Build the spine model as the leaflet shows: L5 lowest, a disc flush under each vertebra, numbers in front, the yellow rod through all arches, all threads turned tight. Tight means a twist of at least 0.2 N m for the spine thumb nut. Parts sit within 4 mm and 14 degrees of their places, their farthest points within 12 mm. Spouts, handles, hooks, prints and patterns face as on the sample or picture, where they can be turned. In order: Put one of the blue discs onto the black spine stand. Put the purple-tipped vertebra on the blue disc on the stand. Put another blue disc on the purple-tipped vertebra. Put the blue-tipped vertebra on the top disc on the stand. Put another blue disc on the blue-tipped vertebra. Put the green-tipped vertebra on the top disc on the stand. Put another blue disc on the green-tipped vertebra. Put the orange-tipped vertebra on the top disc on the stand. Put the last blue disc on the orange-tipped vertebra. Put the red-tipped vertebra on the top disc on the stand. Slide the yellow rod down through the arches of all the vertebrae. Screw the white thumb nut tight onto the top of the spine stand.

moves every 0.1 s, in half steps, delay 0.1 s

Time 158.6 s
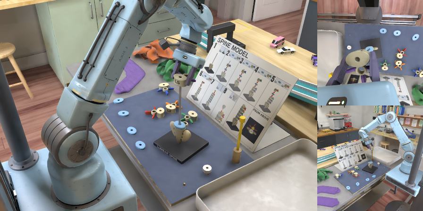C535 R510644489464586464429500571050e490556450

R500584500
R500598500
R501604502
R500606500
R500598500
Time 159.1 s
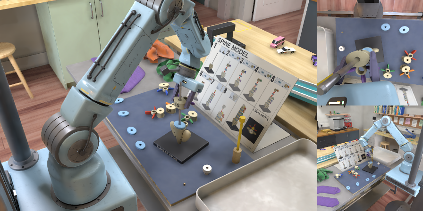C535 R510669489463585464429499571050e499566456

R500586500
R502562499
R502536499
R500514500
hold
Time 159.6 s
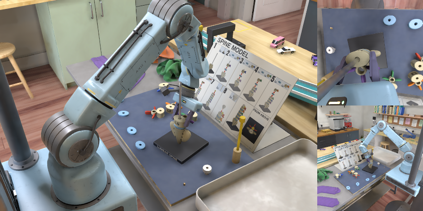C535 R510686489463586464429500571050e505577463

hold
R500502500500498500511
hold
hold
hold
R499500503
